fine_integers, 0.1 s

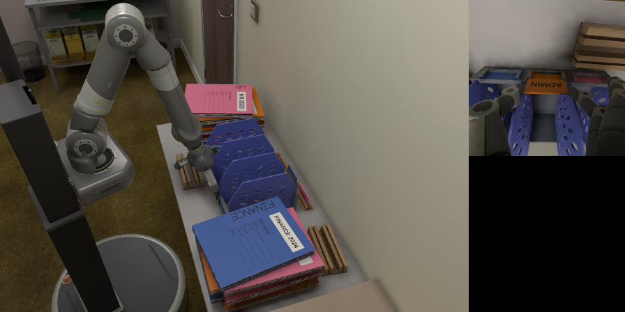R 433 -142 100, 29 -7 -96, 31 95 2, 83, tips 0 -55 176, 30 114 165, 0 52 178, -30 114 165. Base. Camera -128 -1052 1181, 44 60 -67, 81 -58 1
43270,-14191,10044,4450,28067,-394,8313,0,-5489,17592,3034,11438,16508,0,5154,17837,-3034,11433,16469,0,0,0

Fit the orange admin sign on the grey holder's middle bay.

43321,-14230,9550,4457,28054,-411,6772,0,-5276,17589,3034,11432,16514,0,4822,17829,-3034,11439,16462,0,0,-5
